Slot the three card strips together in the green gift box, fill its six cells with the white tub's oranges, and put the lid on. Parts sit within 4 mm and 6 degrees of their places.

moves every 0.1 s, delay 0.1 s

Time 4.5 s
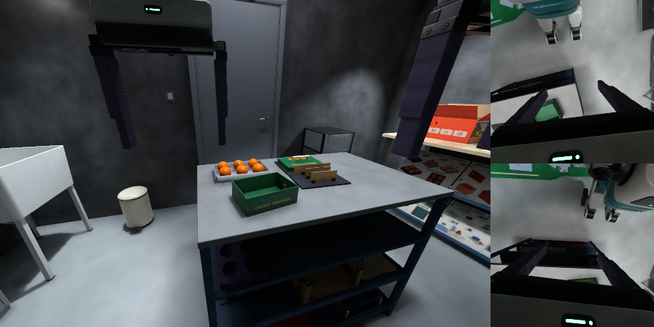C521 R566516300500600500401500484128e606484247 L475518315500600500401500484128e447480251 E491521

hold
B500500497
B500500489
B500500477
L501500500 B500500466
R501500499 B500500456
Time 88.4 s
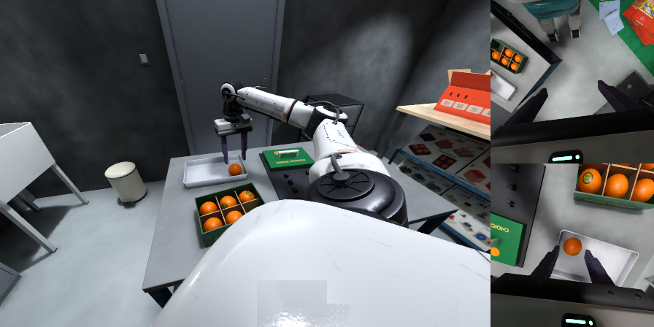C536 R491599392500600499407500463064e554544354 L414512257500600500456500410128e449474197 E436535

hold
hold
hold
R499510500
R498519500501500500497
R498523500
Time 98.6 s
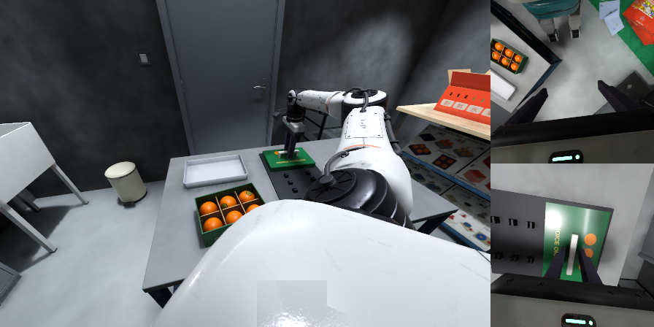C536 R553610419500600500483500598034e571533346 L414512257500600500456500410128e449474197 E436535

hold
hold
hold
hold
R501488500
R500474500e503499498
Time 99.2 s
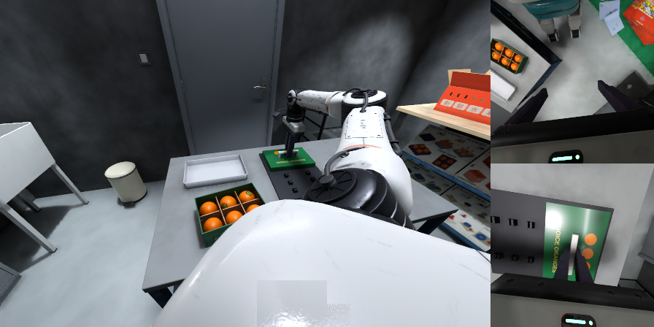C536 R553609419500600500482500598013e571533346 L414512257500600500456500410128e449474197 E436535

R500461500500499500500e502499498
R498456498500498500500e501499499
R492461491500497500500
R484470484500497500500
R475482474500497500500
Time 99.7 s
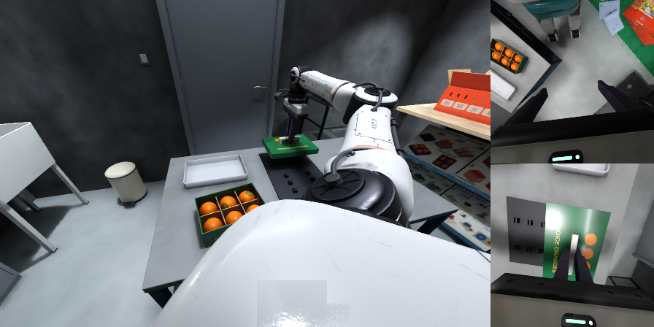C536 R551589416500600501479499598013e572531345 L414512257500600500456500410128e449474197 E436535

R468493466499497500500
R465500462499497501500
R463501461499497501500
R463501461499498501500
R463501462499498501500
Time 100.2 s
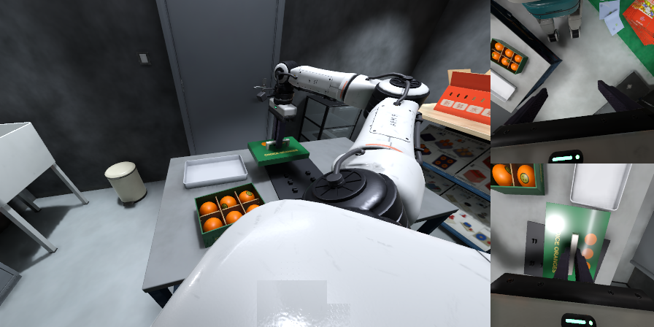C536 R533586397501600501474499596013e580526339 L414512257500600500456500410128e449474197 E436535

R462502462499497501500
R462502461499497501500e497507504
R463501461499497501500
R463501462499497501500
R463502462499497500500
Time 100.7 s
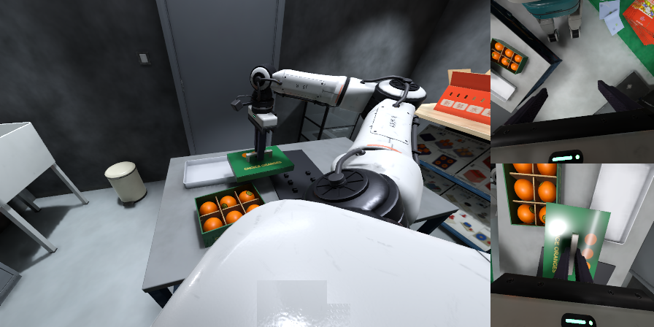C536 R513587376500600501469499595013e579527340 L414512257500600500456500410128e449474197 E436535

R463501462499497500500
R463501462499497500500
R465501464499497501500
R472501471
R480500479499498500500
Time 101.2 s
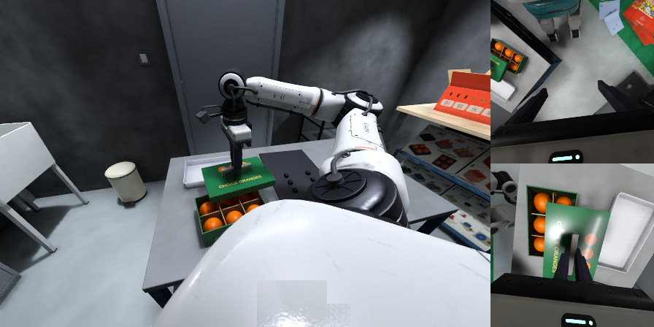C536 R493587356500600501464499593013e568535348 L414512257500600500456500410128e449474197 E436535

R488500488500499500500
R494501494
hold
hold
hold
hold
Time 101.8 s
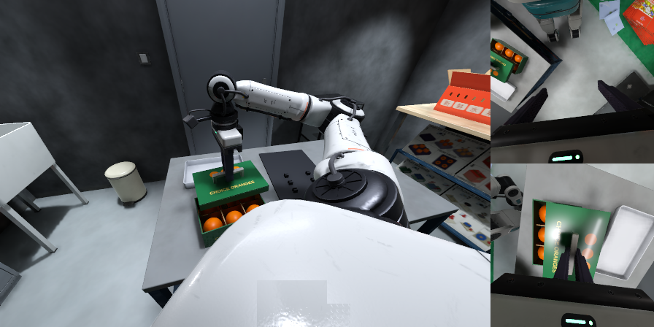C536 R489588352500600501463499593013e561540351 L414512257500600500456500410128e449474197 E436535

hold
R502500489
R503501478499500500500
R504501472
R504501471
R503504478499499500500
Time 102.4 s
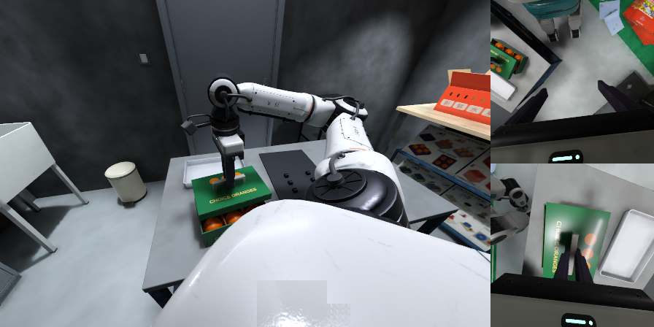C535 R490588342500600500463500593013e563539351 L414512257500600500456500410128e449474197 E436535

R501507486
R501509493
R500509498
R500510499
R500510500
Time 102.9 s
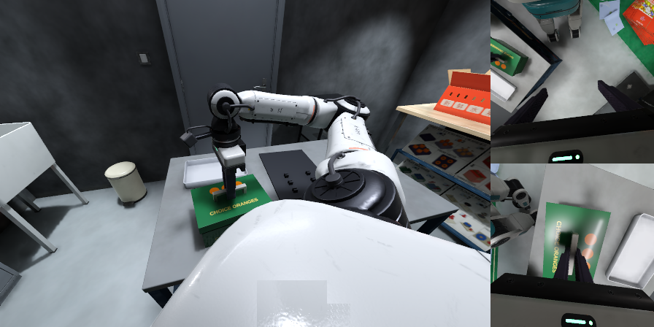C536 R491592337500600499462501593013e563538350 L414512257500600500456500410128e449474197 E436535

R500511500
R500512500
R501513500
R500512500
R500508500
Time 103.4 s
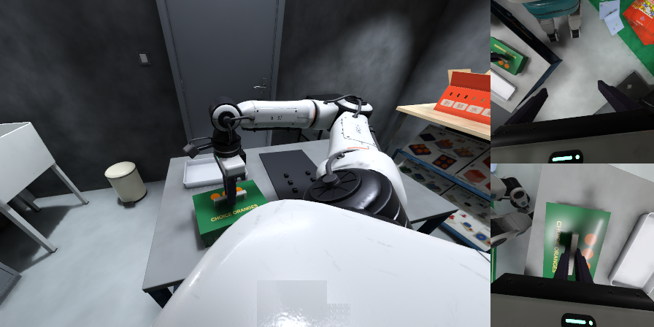C536 R491599337500600500462500593013e565537350 L414512257500600500456500410128e449474197 E436535

hold
hold
hold
R500501500500500500527
hold
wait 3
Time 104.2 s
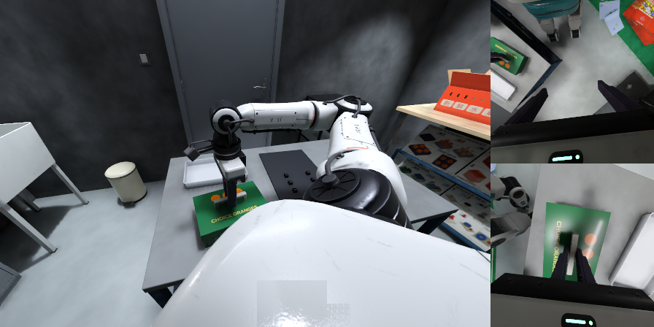C535 R491600337500600500462500593030e565537350 L414512257500600500456500410128e449474197 E436535

hold
R500494500
R500484500
R500472499
R502463497
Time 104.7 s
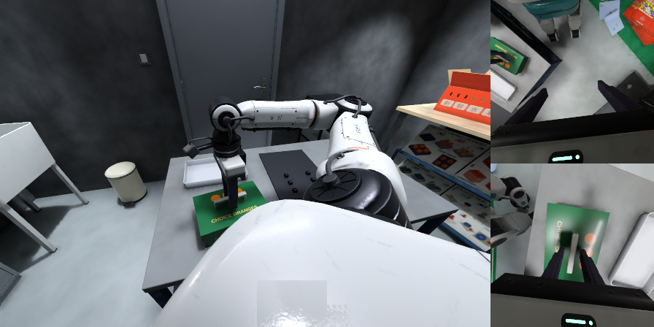C536 R491597337500600500462500593040e564537350 L414512257500600500456500410128e449474197 E436535

R507461490500500500540
R513465481500500500540
R519472474500500499540
R523479469500500499540
R522485471499500499540
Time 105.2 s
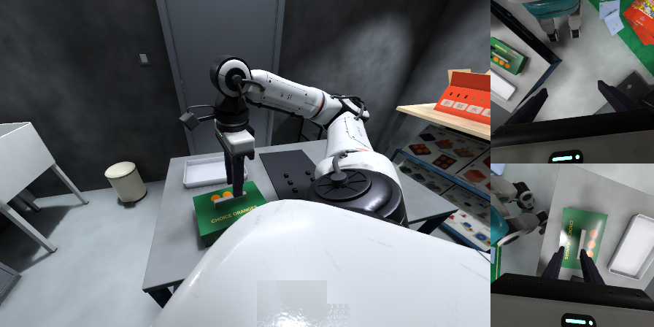C535 R496578329499600500462499593044e563538350 L414512257500600500456500410128e449474197 E436535

R517490477499500499540
R510494485499500499540
R505497492499500499540
R502499497499500500540
R501500499499500500527
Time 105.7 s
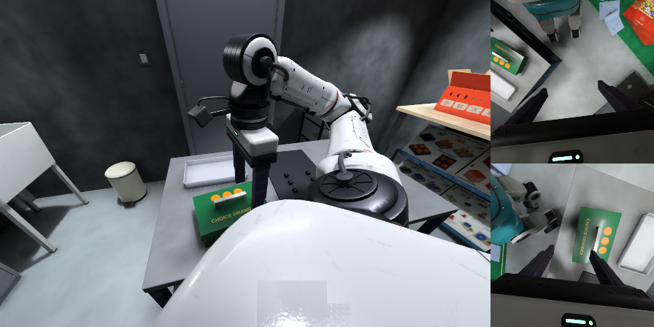C536 R504573319500600500462500593101e564537350 L414512257500600500456500410128e449474197 E436535

hold
hold
hold
hold
hold
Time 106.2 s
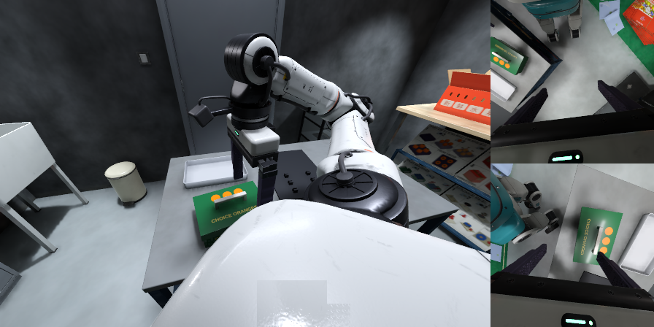C536 R504573318500600499462501593128e565536349 L414512257500600500456500410128e449474197 E436535

hold
hold
hold
hold
hold
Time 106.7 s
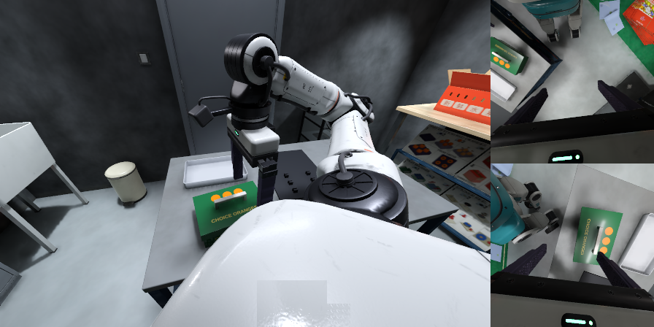C536 R504573318500600499462501593128e565536349 L414512257500600500456500410128e449474197 E436535

hold
hold
hold
hold
hold
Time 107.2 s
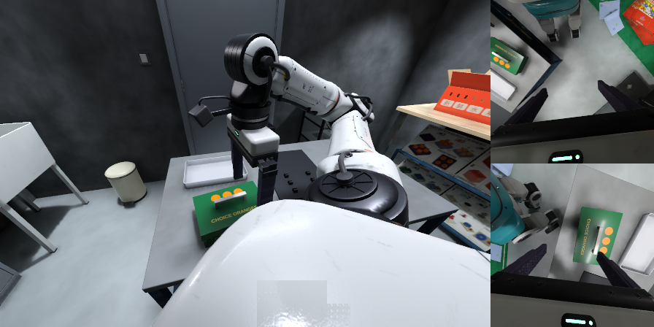C536 R504573318500600499462501593128e565536349 L414512257500600500456500410128e449474197 E436535

done
